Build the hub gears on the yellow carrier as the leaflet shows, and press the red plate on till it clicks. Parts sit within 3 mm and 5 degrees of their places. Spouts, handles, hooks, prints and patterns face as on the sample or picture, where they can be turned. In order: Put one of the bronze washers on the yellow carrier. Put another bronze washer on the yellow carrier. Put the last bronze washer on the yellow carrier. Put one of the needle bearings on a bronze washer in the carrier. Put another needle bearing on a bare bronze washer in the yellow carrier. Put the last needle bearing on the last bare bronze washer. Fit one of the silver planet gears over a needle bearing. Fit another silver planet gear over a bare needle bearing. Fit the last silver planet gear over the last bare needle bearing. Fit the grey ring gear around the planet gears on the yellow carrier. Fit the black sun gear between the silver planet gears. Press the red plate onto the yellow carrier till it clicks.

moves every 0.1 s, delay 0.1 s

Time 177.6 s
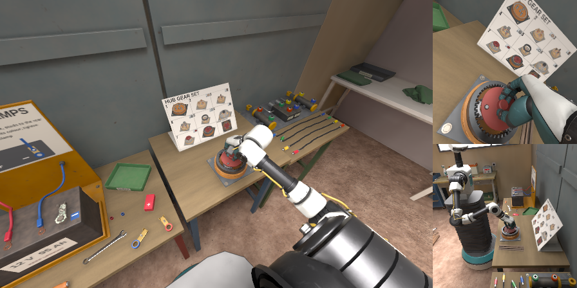C546 R522637369500600500449500586017t515529624i523560625m505561625r490542556l478542551e582607286

R500495498
R499495499
R499495499
hold
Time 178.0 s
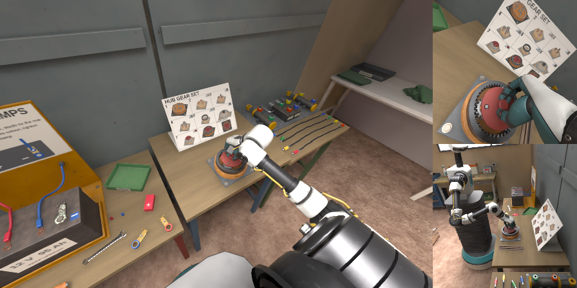C546 R522636369500600500449500586017t515529624i523560625m505562625r490542556l478542551e583607286

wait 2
R499496499
hold
R499495499
hold
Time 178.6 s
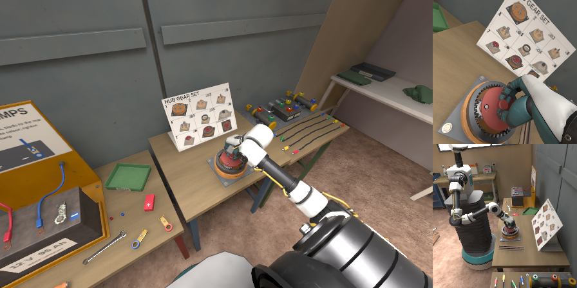C546 R522636369500600500449500586017t515529624i523560625m505562625r490542556l478542551e583607286

hold
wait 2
R499495499
hold
hold
